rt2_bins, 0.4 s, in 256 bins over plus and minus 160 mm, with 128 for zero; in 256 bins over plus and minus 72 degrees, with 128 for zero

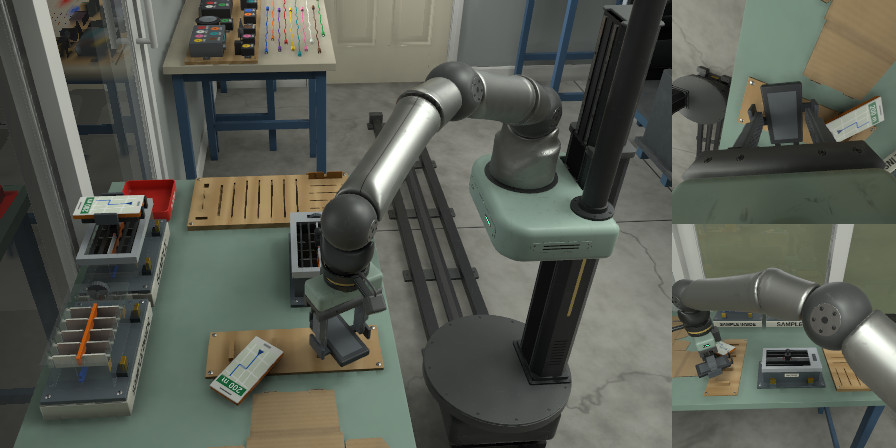R 500 525 922, 4 -5 -100, 89 46 1, 60. Base. Camera 571 1276 1674, -7 -81 -58, -100 8 1

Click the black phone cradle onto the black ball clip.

0 132 76 148 131 127 70 107 128 128 128
